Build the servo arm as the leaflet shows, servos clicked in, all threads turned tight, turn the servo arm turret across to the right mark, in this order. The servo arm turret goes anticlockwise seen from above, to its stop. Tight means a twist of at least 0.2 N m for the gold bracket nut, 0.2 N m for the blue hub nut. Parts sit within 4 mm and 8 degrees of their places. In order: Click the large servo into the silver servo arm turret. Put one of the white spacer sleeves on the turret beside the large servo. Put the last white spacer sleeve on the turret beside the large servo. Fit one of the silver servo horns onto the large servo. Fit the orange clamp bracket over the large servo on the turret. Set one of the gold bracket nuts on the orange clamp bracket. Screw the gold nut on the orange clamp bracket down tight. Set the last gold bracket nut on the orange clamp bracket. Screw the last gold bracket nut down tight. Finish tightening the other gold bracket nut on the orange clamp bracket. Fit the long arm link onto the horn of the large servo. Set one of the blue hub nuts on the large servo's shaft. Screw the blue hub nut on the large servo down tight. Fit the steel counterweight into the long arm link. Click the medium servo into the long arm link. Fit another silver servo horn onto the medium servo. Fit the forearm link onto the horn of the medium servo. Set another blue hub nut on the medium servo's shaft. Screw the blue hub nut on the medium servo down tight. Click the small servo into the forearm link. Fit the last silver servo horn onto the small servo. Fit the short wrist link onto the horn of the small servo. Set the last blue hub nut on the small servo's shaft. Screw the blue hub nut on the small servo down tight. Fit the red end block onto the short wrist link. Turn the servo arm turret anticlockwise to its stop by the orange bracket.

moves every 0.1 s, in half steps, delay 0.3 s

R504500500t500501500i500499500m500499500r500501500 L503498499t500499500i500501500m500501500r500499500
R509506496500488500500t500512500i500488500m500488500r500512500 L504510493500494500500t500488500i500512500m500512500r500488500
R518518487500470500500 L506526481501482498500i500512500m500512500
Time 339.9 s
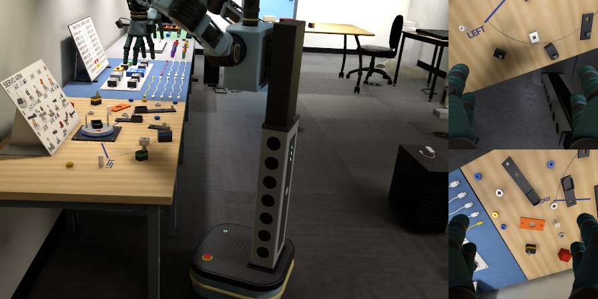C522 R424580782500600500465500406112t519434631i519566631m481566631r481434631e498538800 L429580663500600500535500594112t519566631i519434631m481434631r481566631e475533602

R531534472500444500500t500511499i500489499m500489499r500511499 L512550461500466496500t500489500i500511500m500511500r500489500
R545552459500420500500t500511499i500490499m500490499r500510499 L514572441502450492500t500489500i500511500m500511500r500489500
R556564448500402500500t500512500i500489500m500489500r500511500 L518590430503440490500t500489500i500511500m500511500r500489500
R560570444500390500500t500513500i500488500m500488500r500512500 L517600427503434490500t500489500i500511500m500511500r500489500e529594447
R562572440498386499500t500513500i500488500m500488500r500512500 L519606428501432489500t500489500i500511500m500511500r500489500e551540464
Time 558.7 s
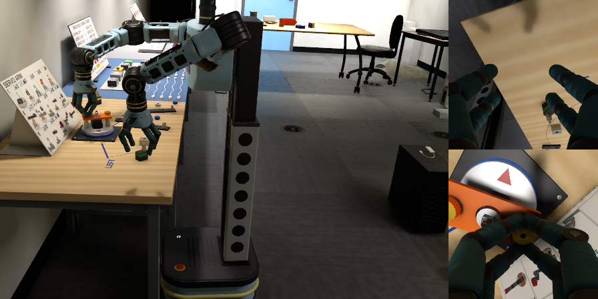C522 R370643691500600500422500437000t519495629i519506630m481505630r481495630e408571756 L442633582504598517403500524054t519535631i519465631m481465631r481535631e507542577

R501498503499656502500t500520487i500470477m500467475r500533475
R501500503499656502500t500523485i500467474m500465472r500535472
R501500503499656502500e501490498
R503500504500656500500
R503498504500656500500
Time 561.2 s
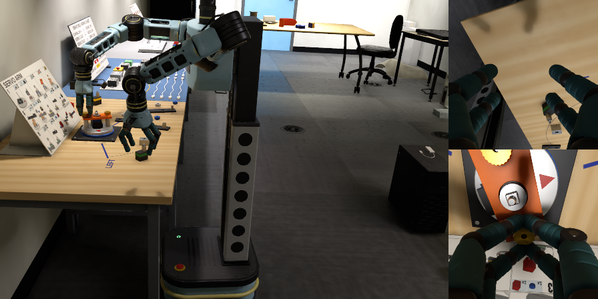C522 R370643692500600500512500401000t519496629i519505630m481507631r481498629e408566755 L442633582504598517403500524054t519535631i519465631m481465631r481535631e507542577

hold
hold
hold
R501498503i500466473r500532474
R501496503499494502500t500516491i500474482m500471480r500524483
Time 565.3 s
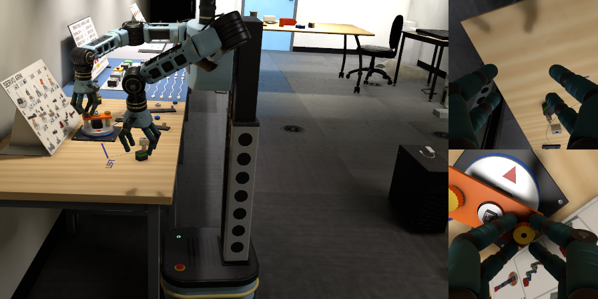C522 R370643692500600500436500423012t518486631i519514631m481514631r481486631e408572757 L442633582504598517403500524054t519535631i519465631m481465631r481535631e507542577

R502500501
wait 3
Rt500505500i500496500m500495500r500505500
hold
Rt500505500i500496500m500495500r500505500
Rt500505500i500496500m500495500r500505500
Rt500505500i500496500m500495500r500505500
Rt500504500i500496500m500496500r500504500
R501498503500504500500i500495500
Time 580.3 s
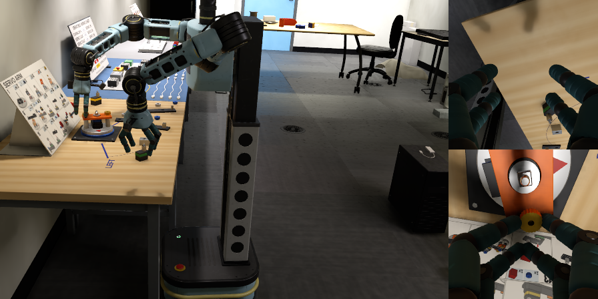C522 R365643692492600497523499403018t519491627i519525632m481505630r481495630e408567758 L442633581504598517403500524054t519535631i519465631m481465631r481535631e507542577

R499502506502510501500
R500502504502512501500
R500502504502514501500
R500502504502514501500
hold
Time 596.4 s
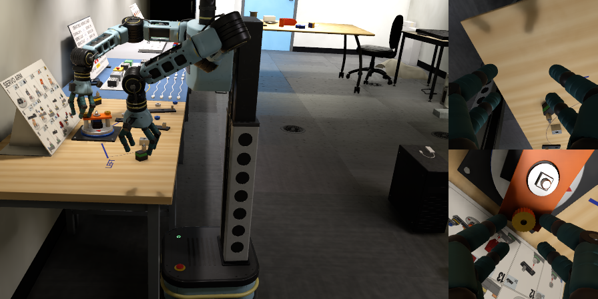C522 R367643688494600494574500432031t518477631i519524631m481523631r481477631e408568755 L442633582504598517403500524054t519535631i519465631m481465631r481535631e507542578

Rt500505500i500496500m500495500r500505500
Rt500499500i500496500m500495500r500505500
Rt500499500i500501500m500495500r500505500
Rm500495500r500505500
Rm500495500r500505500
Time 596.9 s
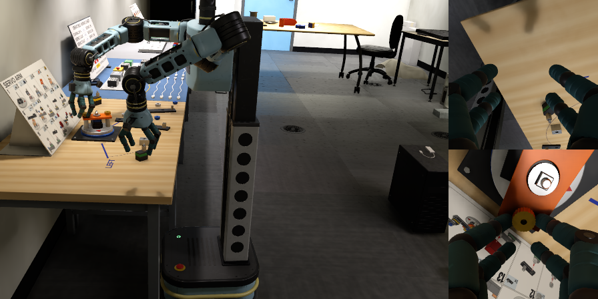C522 R367643688494600494574500432022t518482632i519520631m481516631r481484631e408568755 L442633582504598517403500524054t519535631i519465631m481465631r481535631e507542578

Rm500495500r500505500
Rm500495500r500505500
Rm500495500r500505500
Rt500506498i500492498m500493497r500507497
Rt500517493i500476490m500479487r500521487
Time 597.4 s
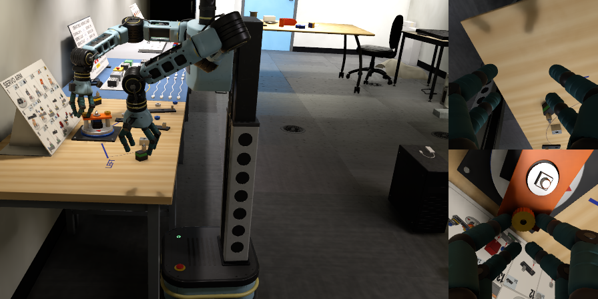C522 R367643688494600494574500432024t518481631i519521631m481509631r481491631e408568755 L442633582504598517403500524054t519535631i519465631m481465631r481535631e507542578

Rt500526487i500464480m500468475r500533475
R501498503t500527485i500462476m500466472r500535472
R500498504t500526486i500462476
R496498507m500466473
R494498511t500525487
R491498513
R487498516
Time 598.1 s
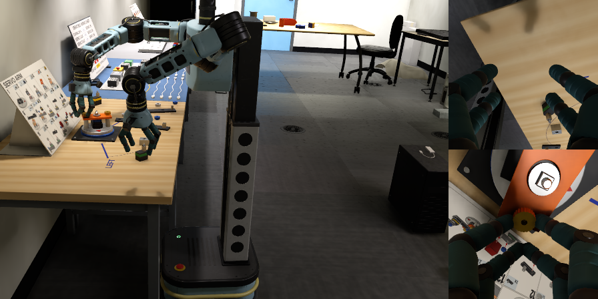C522 R367643688494600494574500432017t518484630i519518630m481504630r481495630e408568755 L442633582504598517403500524054t519535631i519465631m481465631r481535631e507542578

R486500517500500500500
R487500516t500522489
R488500514
Rt500518491i500457474
R493500510
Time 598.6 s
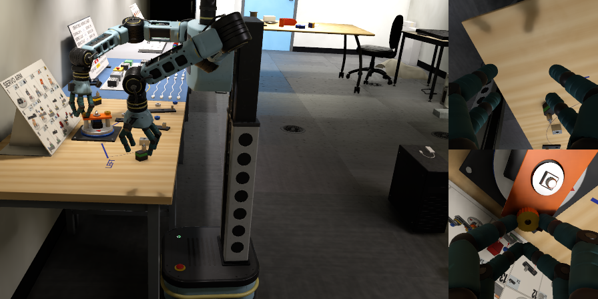C522 R366643689495600493574499432017t518489629i519522631m481504630r481495630e408569756 L443633582504598517403500524054t519535631i519465631m481465631r481535631e507542577

R496500507
R499500506502504501500
R500500504502512501500
R502500505502522501500
R501500507501532503500
R500500509501538503500
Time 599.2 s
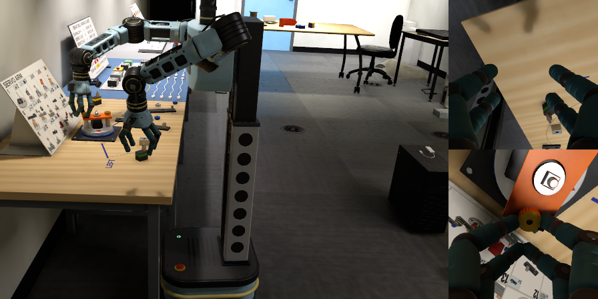C522 R366643689495600493573499431018t518490629i519523631m481504630r481495630e408569756 L442633582504598517403500524054t519535631i519465631m481465631r481535631e507542577

R499500511501542503500
R499500511500536500500
hold
Ri500456472
hold
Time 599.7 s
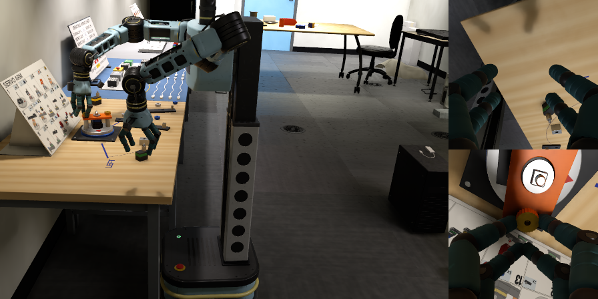C522 R366643690493600495555500417018t517488629i519522631m481504630r481495630e408568756 L442633582504598517403500524054t519535631i519465631m481465631r481535631e507542578

hold
Ri500458473
R504500509502504501500
R505500512502516501500
R507500513502528501500
R507500513500526500500
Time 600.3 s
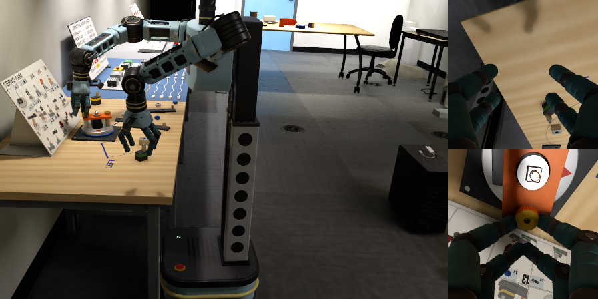C522 R365643690493600495549499413017t518488629i519520631m481504630r481495630e408568756 L442633582504598517403500524054t519535631i519465631m481465631r481535631e507542578

hold
R506500510
hold
hold
R507500508501506498500
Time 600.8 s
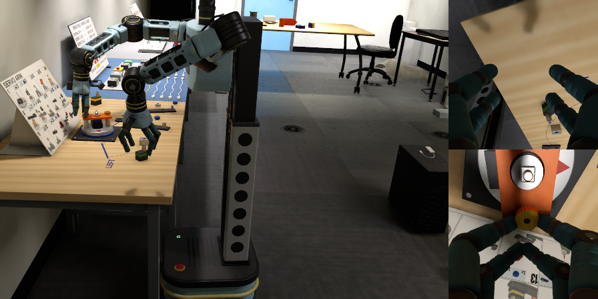C522 R365643690492600496537499407017t517488629i519520631m481504630r481495630e408567756 L442633582504598517403500524054t519535631i519465631m481465631r481535631e507542578

R506500510501510498500
Ri499458473
R507500508502506501500i499458472
Ri498458473
Ri498458473
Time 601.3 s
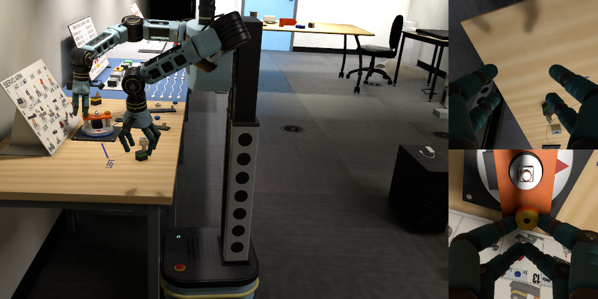C522 R365643690492600496535499406017t517488629i519520631m481504630r481495630e408568756 L442633582504598517403500524054t519535631i519465631m481465631r481535631e507542578

Ri498458473
Rt502519491i498458473
R509500509501504498500i498458473
R508500511501508498500i498458472
R508500511501510498500i498457471
Ri498457472
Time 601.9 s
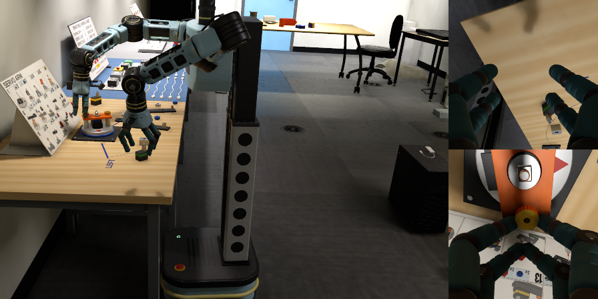C522 R365643690491600497533500405017t517488629i519520630m481504630r481495630e408567756 L442633582504598517403500524054t519535631i519465631m481465631r481535631e507542578

Ri497458472
Ri497458472
Ri497458472
Ri497458472
R509500509500502500500i497458472
R509500509500506500500i497458472
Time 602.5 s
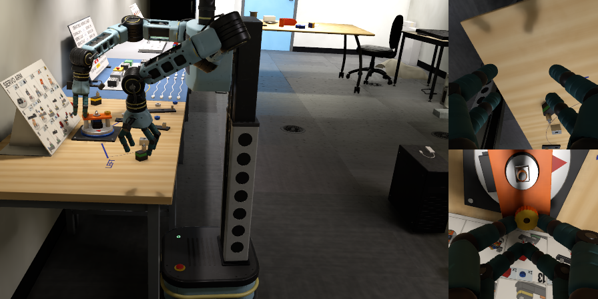C522 R365643691492600497529500404017t517487630i519520630m481504630r481495630e408567756 L442633582504598517403500524054t519535631i519465631m481465631r481535631e507542578

R508500511500510500500i497458472
Ri497458472
R509500509501506498500i497458472
Ri497458472
Ri496458472
Ri496458472
Ri496458472
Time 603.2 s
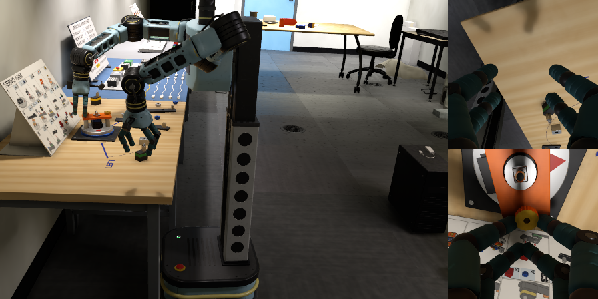C522 R365643691491600497525499403017t517487630i519520630m481504630r481495630e408567756 L442633582504598517403500524054t519535631i519465631m481465631r481535631e507542578

R509500509500504500500t503519491i496458472
R508500511500508500500i496458472
R508500511501510498500i496458472
Ri496458472
Ri496458472
Ri496458472
Rt500519491i496458472
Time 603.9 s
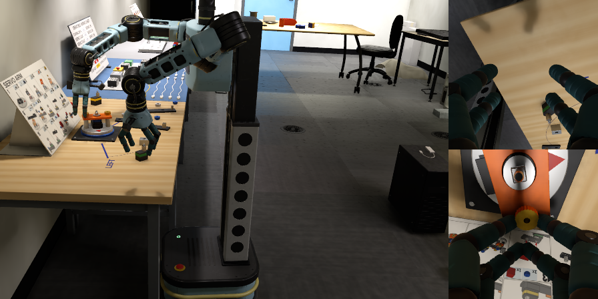C522 R365643691491600497522499403017t518487630i519520630m481504630r481495630e408567757 L442633582504598517403500524054t519535631i519465631m481465631r481535631e507542578

Ri496458472
R505500507502502501500i496458472
R504500509502510501500i496458472
R503500511500520500500i496458472
R502500513500530500500i496458472
R502500513500532500500i496458472
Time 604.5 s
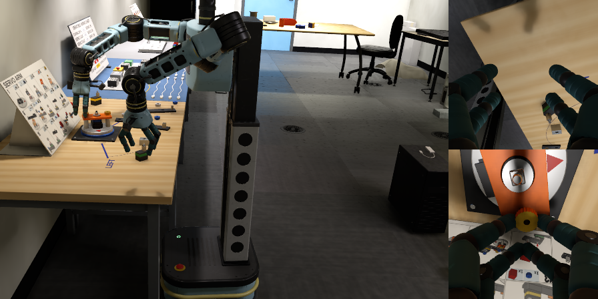C522 R365643691492600498519499402017t519487630i519520630m481504630r481495630e408567756 L442633582504598517403500524054t519535631i519465631m481465631r481535631e507542578

R500498512500524500500i496458472
R501498510i496458472
Ri496458472
Ri496458472
Ri496458472
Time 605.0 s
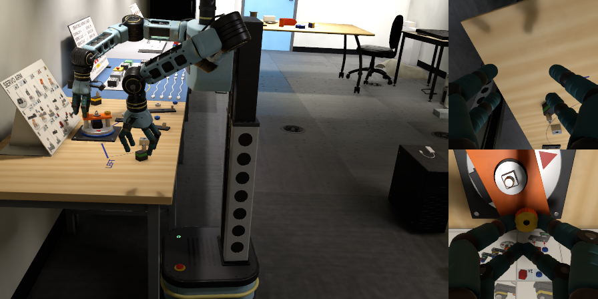C522 R365643692491600499503499400018t519487630i519520630m481504630r481495630e408567756 L442633582504598517403500524054t519535631i519465631m481465631r481535631e507542578

Ri496458471
R500500509500508500500i496458471
R501500510500518500500i496458471
R501500510500522500500i496458471
R501498510i496458472
Ri496458472
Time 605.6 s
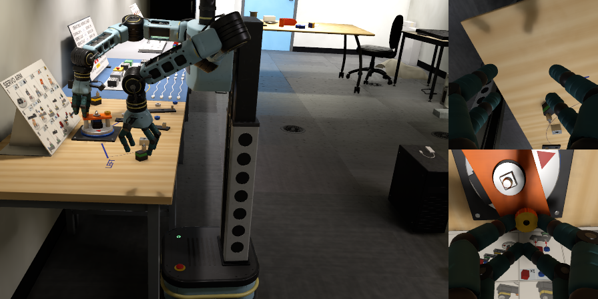C522 R365643692492600499500499400018t519487630i519520630m481504630r481495630e408567756 L442633582504598517403500524054t519535631i519465631m481465631r481535631e507542578

Rt501520490i496458472
Ri496458472
Ri496458471
R500498509502504501500i496458471
R501498510502512501500i496458471
R500498512500522500500i496458471
R500500512500520500500i496458471
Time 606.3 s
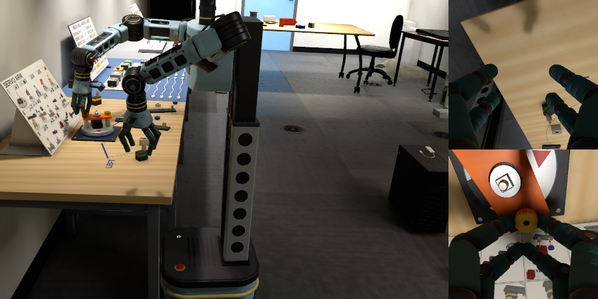C522 R366643693492600500492499400018t518486630i519520630m481504630r481495630e408567756 L442633582504598517403500524054t519535631i519465631m481465631r481535631e507542578

Ri496458471
R504500509i496458471
Rt500519491i496458472
Ri496458472
Ri496458472
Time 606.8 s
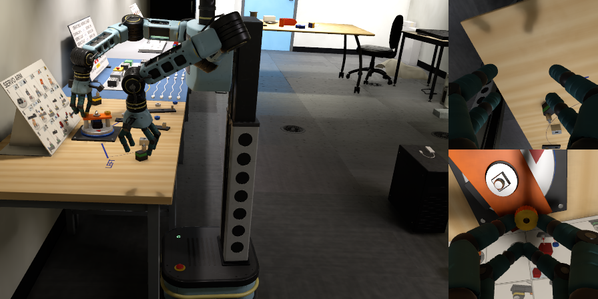C522 R365643693491600501483499402017t519487630i519520630m481504630r481495630e408566756 L442633582504598517403500524054t519535631i519465631m481465631r481535631e507542578

R506498506501500498500t500510496i498476489m500481489r500519489
R504498500t501500500i500501500m500501500r500501500
R504496497t500498500i500502500m500502500r500498500
R506496494500500500500t500496500i500503500m500504500r500496500
Rt500489500i500509500m500515500r500484500
Rt500487500i500511500m500516500r500483500
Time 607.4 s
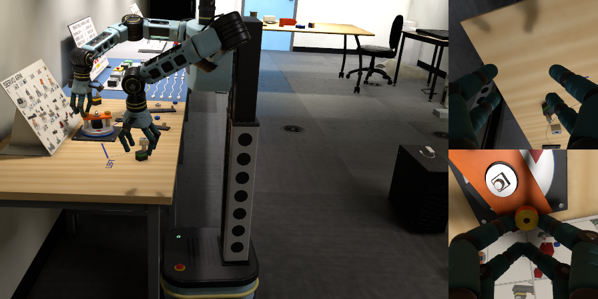C522 R365643693492600501481500402019t519486630i519521630m481506630r481494630e408566756 L442633582504598517403500524054t519535631i519465631m481465631r481535631e507542578

R501498498500488500500t500491500i500506500m500514500
R499498497500470500500t500499500i500499500m500508500r500493500
R499498493500442500500t500502501i500494501e500502496
R500498488500418500500
R501500485500402500500r500499500
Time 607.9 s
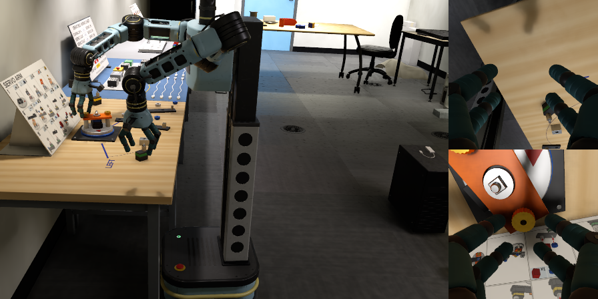C522 R366643692492600501482500402043t519473630i519531630m481521630r481478631e408567755 L442633582504598517403500524054t519535631i519465631m481465631r481535631e507542578

R502500483499394502500
R507500483499392502500
R509500484499390502500
R512500486500398500500
R512500486500410500500
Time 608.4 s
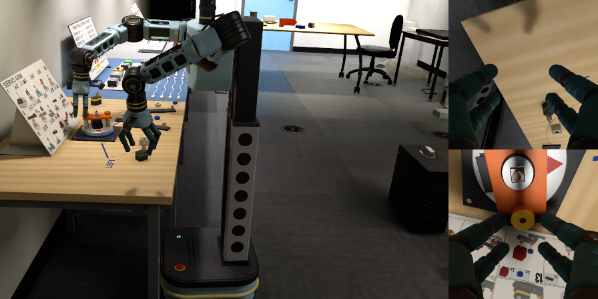C522 R365643689493600497536500407035t519474631i519526631m481525631r481475631e408568754 L442633582504598517403500524054t519535631i519465631m481465631r481535631e507542577

R512500491500434500500
hold
R504498500
hold
R501498503
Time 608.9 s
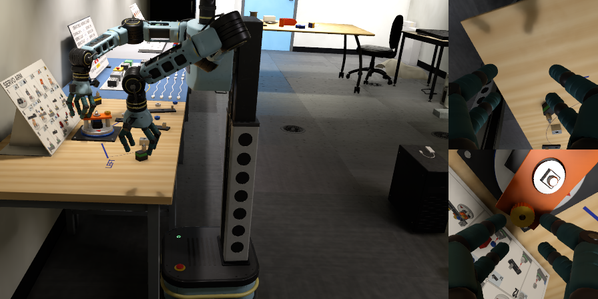C522 R367643686496600493585500447035t519475631i519525631m481525631r481475631e408570754 L442633582504598517403500524054t519535631i519465631m481465631r481535631e507542577

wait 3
Rt500505500i500494500m500496501r500504501
hold
R501498503t500506499i500494499m500496500r500505500
Rt500506500i500494500m500495500r500506500
Rt500505500i500494500m500495500r500506500
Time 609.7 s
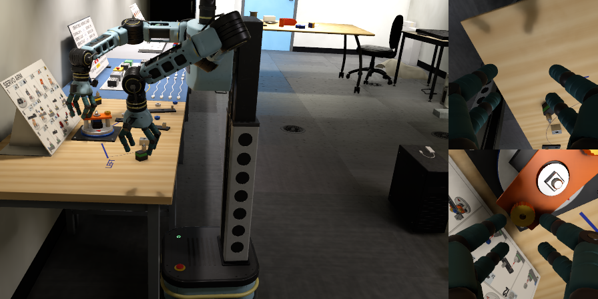C522 R367643686497600492590500456033t519476631i519524631m481525631r481476631e408570754 L442633582504598517403500524054t519535631i519465631m481465631r481535631e507542577

Rt500505500i500495500m500495500r500505500
Rt500499500i500500499m500495500r500506500
Rm500495500r500506500
Rm500495500r500506500
Rm500495500r500506500
